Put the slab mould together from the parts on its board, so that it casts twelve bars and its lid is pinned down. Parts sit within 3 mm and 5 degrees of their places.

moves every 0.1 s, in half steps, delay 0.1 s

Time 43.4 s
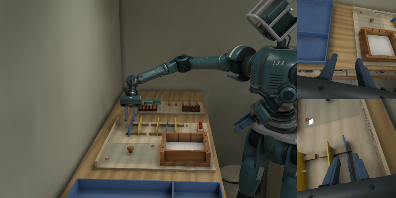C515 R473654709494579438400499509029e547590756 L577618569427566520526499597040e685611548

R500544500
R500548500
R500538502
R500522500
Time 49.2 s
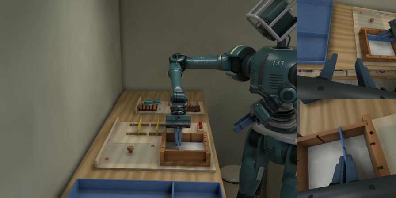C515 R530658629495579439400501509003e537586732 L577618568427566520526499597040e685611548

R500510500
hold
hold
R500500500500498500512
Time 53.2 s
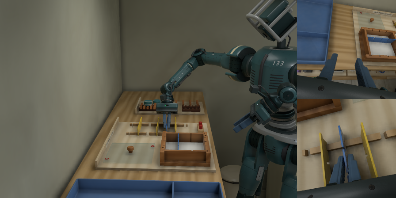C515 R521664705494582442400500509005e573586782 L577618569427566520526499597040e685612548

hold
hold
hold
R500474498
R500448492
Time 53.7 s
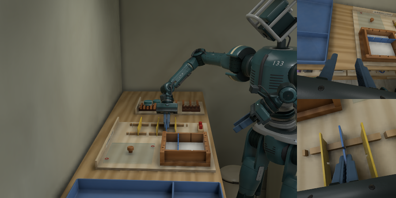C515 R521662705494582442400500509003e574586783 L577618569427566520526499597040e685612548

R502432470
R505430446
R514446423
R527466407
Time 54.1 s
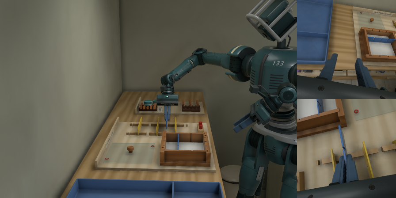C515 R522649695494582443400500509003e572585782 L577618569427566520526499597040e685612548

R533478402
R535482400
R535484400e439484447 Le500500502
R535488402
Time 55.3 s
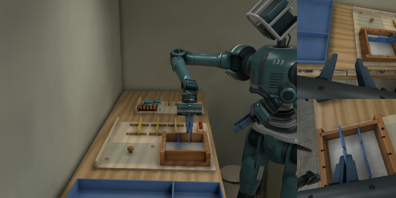C515 R544645631495582443400500509003e538580734 L577618568427566520526499597040e685611549

R507516480e495504474
hold
R500500500
hold
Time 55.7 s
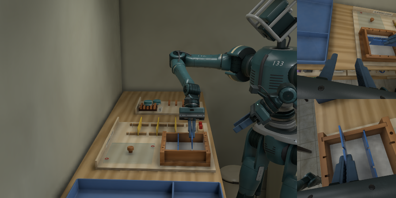C515 R545647628495582442400500509003e537580731 L577618568427566520526499597040e685612548

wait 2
R500502500
R500506500
R500508500
R500508500
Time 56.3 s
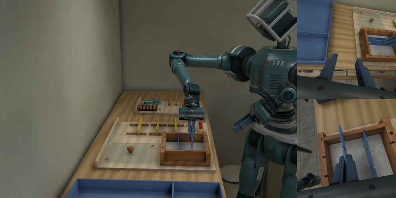C515 R545648628495582442400500509003e537581731 L577618569427566520526499597040e685612548

R500508500
R500508500
hold
hold
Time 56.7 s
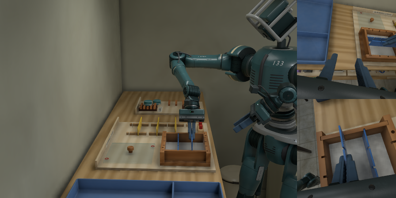C515 R545650628495582442400501509003e537582731 L577618569427566520526499597040e685612548

hold
R500516500
R500532500
R500540502
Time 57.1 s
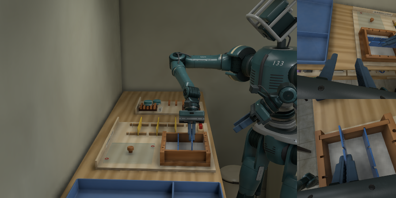C515 R545652628495582442400500509003e537583730 L577618569427566520526499597040e685612548

R500538502
R502530500
R502520500
R500510500
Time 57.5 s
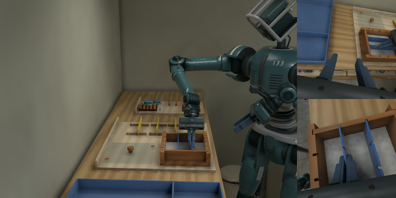C515 R545660628495582442400501509003e537588729 L577618569427566520526499597040e685612548

hold
hold
R500500500500498500512
hold
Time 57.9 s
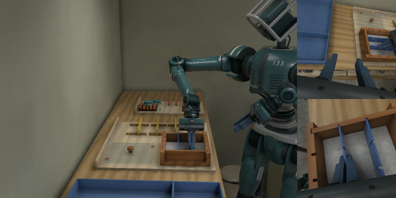C515 R545660628495582442400500509004e537588729 L577618569427566520526499597040e685612548

hold
hold
R500496500500500500513
R500472502e500478504
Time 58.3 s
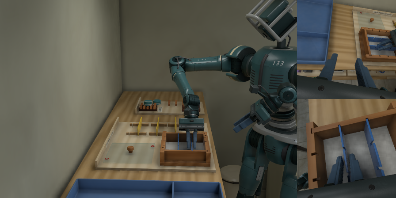C515 R545660628496582442400501508024e537588729 L577618569427566520526499597040e685612548

R494448508
R474450535
R453464566
R438480583498500500500
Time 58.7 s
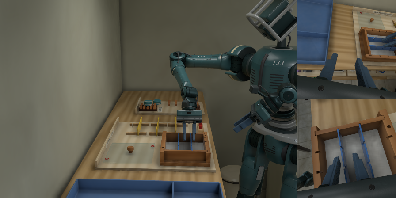C515 R540650636496582442400500508028e539581739 L577618568427566520526499597040e685612549

R433488587
R434494587
R434494587e538500570
R435496589500500500500e539502562
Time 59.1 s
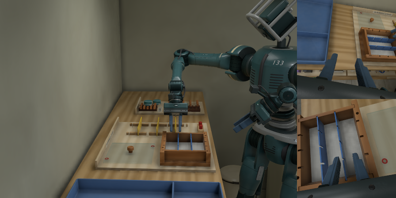C515 R525648655495581441400500508028e547581757 L577618568427566520526499597040e685612549

R435498589e539506554
R433502587e534508548
R433504587498500500500e528506537
R433504587e525504529
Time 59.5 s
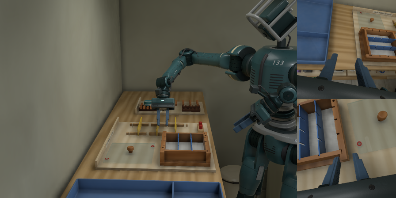C515 R511648675495580441400500509028e555583767 L577618568427566520526499597040e685612549

R435506589e519502521
R435508587
R433510589500500502500
R434510587
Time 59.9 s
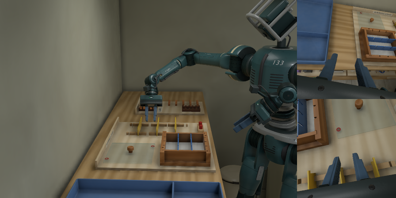C515 R497649694495580440400500509028e558584770 L577618569427566520526499597040e685612549

R438512585
R451520566
R466526544
R481518523500500500500
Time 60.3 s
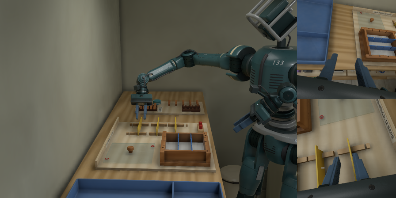C515 R486653709494580440400500509028e556585768 L577618569427566520526499597040e685612549

hold
R500500500
hold
R500504502
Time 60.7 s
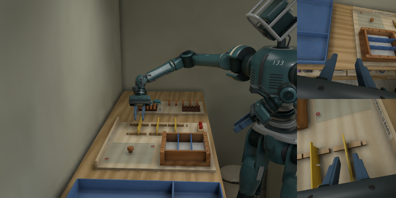C515 R485654710494580440400500509028e555586767 L577618569427566520526499597040e685612549

R502522508
R503542512
R502546508
R500540502
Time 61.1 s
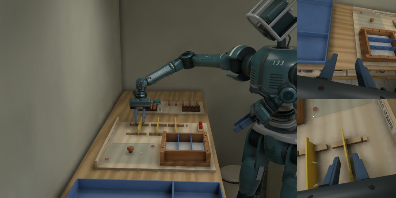C515 R486661712494580440400500509028e554587766 L577618569427566520526499597040e685612549

R500524500
hold
hold
R500498500500500500472
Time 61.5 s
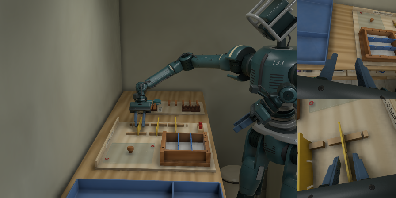C515 R486664712494580440400500509028e554589765 L577618569427566520526499597040e685612549

R500500500
hold
hold
hold
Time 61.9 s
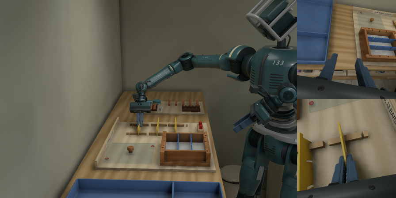C515 R486664712494580440400500509004e554589765 L577618569427566520526499597040e685612549

hold
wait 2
R500476498
R500448492
R501432472500502500500
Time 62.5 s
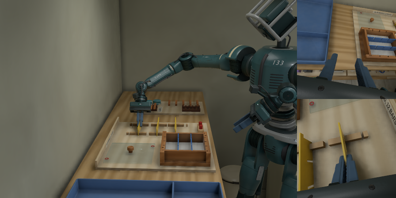C515 R486661712494580440400500509004e555587767 L577618569427566520526499597040e685612549

R505430450500506500500
R515448439500518500500
R527470433500530500500
R536484432500536500500
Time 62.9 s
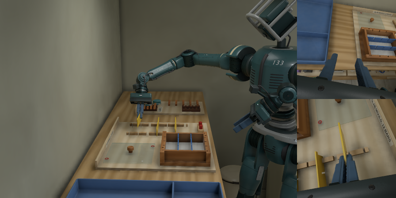C515 R488648701489580441402500519004e558584770 L577618568427566520526499597040e685612549

R538488432500536500500
R537490434498536500500e500488500 Le500502500
R537490434498536500500e492488492
R537488434498536500500
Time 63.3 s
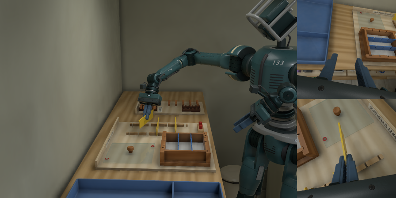C515 R495646688475580445409500541004e559583771 L577618569427566520526499597040e685612549

R537492436500536498500
R537490436500538498500
R537492436500538500500
R537494436500538500500
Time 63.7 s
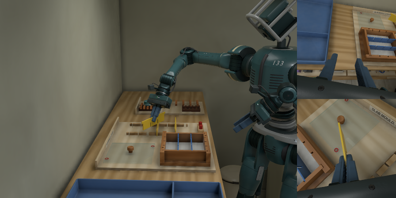C515 R505644672461580455425500566004e552581763 L577618569427566520526499597040e685612548

R537494438498538500500
R537496438498538500500
R537498436500536500500e457496410
R539500436500536500500e459494396 Le502494498
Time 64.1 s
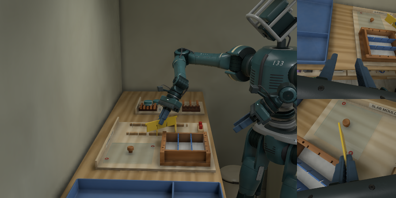C515 R513643658450580467446501584004e542580746 L577618569427566520526499597040e684613548

R539502438500536500500e468498390
R539502438498536500500e476502389
R541504438498538498500e484508387
R541502438500538500500e494508384 Le500500500
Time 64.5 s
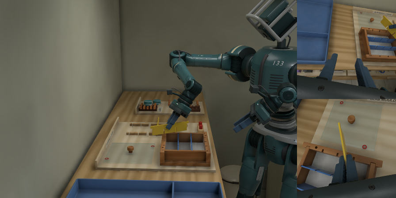C515 R521643644443580481471501596004e536580721 L577618569427566520526499597040e685611548

R541504438500536500500e504510384
R541502438500534500500e512514390
R539502440500534500500e519510397
R532516456500526500500e520514421
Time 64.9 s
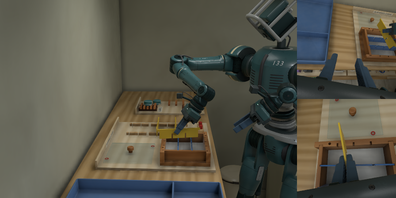C515 R530644630441580498498501600004e538583697 L577618568427566520526499597040e685611548

R521522473498516500500e514518455
R509518488e507514480
Re502504494
R500500500500500500500
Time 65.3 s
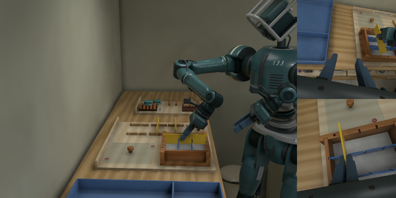C515 R534648625441581504509502600004e540586690 L577618569427566520526499597040e685611548

hold
hold
R500504500
R500508498
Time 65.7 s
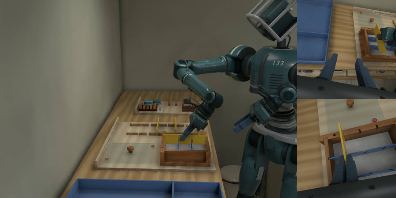C515 R534648625441581504509502600004e540586690 L577618569427566520526499597040e685611548

R500514498
R500520500
R500522502
R500524500
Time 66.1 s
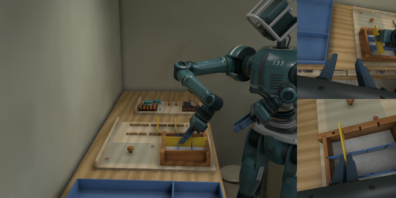C515 R534652625441581504509502600004e540588690 L577618569427566520526499597040e685611548

R500524500
R500522500
R500512500
hold
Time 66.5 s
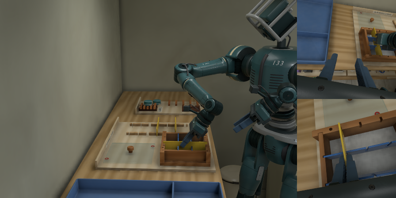C515 R534656624441581504509502600004e540590689 L577618568427566520526499597040e685611548

hold
R500502500
R500506500502500500500
R500510500
R500512500
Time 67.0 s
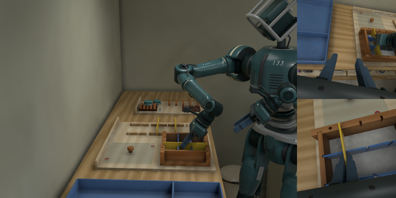C515 R534657624441580504509501600004e541591689 L577618569427566520526499597040e685611548

R500512500
R500512500
R500512500
R500512500
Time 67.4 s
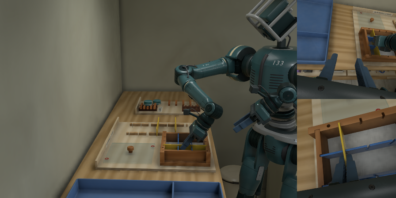C515 R534660624441580505509501600004e541592689 L577618569427566520526499597040e685611548

hold
hold
hold
R500504500500500500511
hold
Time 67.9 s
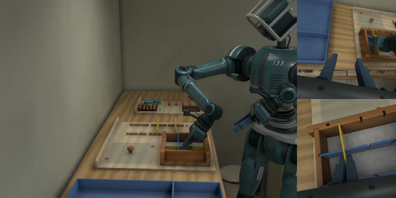C515 R534660624441581504509501600005e541593689 L577618569427566520526499597040e685611548

hold
hold
R500484500500500500514
R500460500
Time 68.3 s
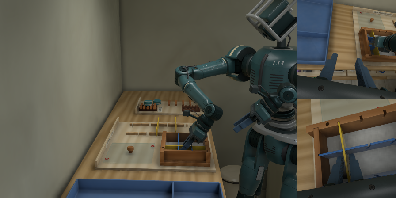C515 R534661624441581504509501600019e541592689 L577618569427566520526499597040e685611548

R495450514500492500500
R486456539500480500500
R479470557500470500500
R477484563500464500500
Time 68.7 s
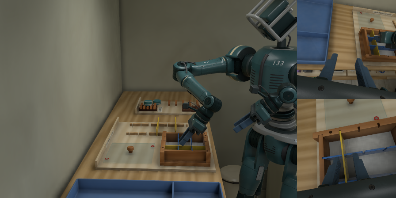C515 R533652628441580500501501600029e538587695 L577618568427566520526499597040e685611548

R477494565500464498500
R477496565500464498500e494482610
R479496567502464500500e504478614
R479496567500464500500
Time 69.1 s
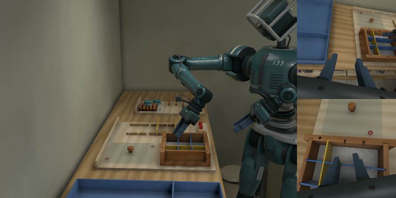C515 R528649642443581484474501597029e536583719 L577618568427566520526499597040e685611548

R479496565500464498500
R479496565500464500500
R481498565500464500500
R481500567502464500500
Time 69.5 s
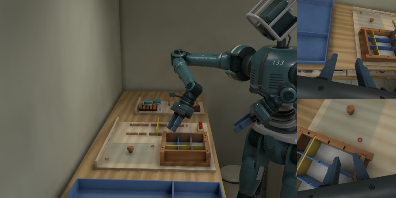C515 R523648659450580467446501584029e544581751 L577618569427566520526499597040e685611548

R479502567502464500500
R479502567502464500500
R481504567502464500500
R481506567500464500500
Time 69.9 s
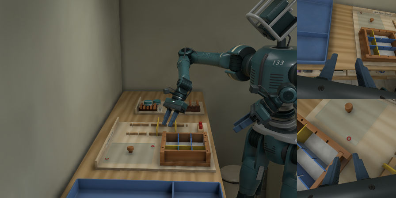C515 R519648673461581456425500566029e558582770 L577618569427566520526499597040e685611548

R481506567500464500500
R480506569502462500500
R481506567502462500500
R483508567502462500500
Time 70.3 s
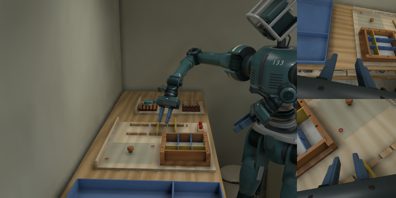C515 R515649687472581448412500547029e567584778 L577618569427566520526499597040e685611548

R483508567500462500500
R482508569500462500500e516508509
R487512559500466500500e506508502
R490520544500474500500
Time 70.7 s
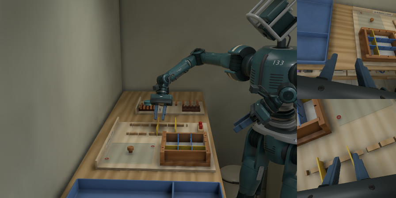C515 R511651702487581442402500522029e572585781 L577618569427566520526499597040e685611548

R493520526500484500500
R497512512
hold
hold
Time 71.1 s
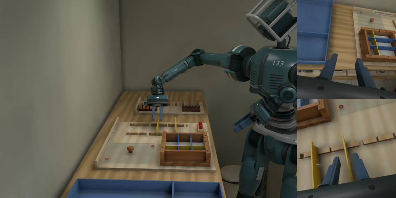C515 R509654709495581441400500509029e571586781 L577618568427566520526499597040e685611548

hold
R502522506502500500500
R503544512
R501548510
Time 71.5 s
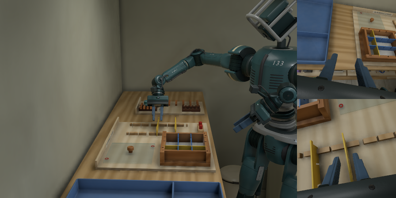C515 R509656709495581442400500509029e571586780 L577618568427566520526499597040e685611548

R500540504
R500522500
R500508500
hold
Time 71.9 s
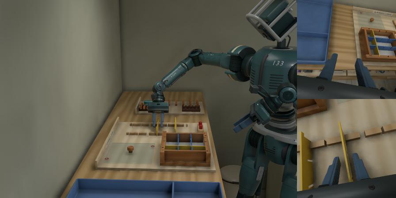C515 R510665710495581442400500509029e568586779 L577618568427566520526499597040e685611548

R500500500500500500472
hold
hold
hold
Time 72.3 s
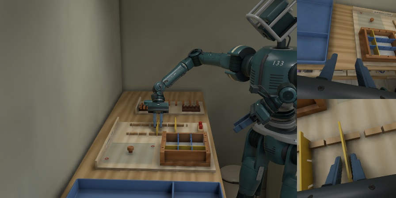C515 R510665710495581442400500509016e568586779 L577618569427566520526499597040e685611548

hold
hold
hold
hold
R500472498
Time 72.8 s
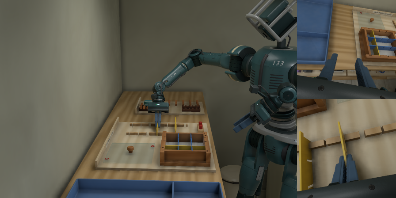C515 R510665710495581442400500509004e568586779 L577618569427566520526499597040e685611548

R499444490
R502428468500506500500
R503428446500512500500
R509450436500522500500
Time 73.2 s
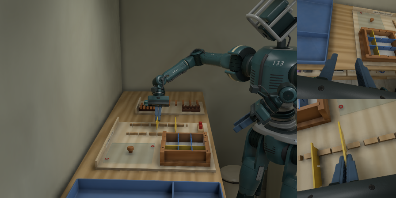C515 R510651704492581442401499513004e571585780 L577618569427566520526499597040e685611548

R517476437500532500500
R521488439500538500500
R521488439500540500500
R519488439498540500500
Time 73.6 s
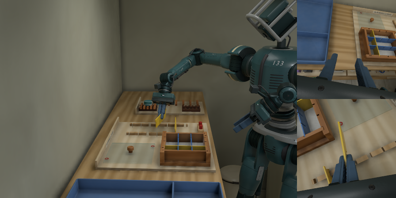C515 R514647690477581447408499538004e569585779 L577618569427566520526499597040e685611548

R519488441498540500500
R521490443500540500500
R521490443500540500500
R519492443498540500500e447488445
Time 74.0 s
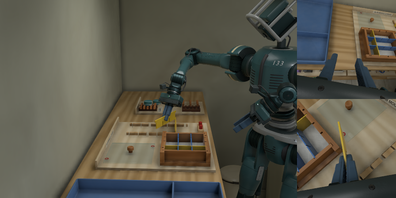C515 R518644677463581455423500563004e560583772 L577618569427566520526499597040e685611548

R521492443498540500500e441486431
R521494443500540500500e438486423
R521496445500540500500e440492413
R523498445498540500500e445492401
